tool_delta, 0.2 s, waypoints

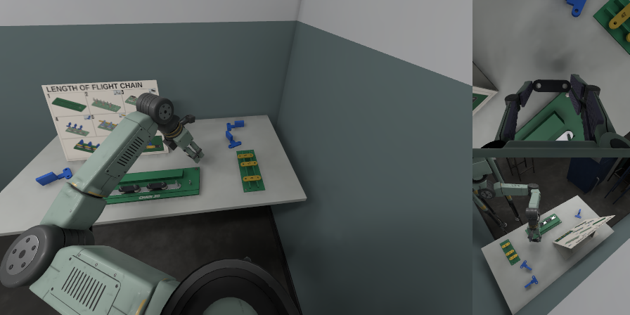R -176 459 486, 15 94 31, 81 6 -58, 66. Base. Camera 530, 0 71 71, 100 0 0

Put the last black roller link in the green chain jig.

R480512486507498482491 B500500500
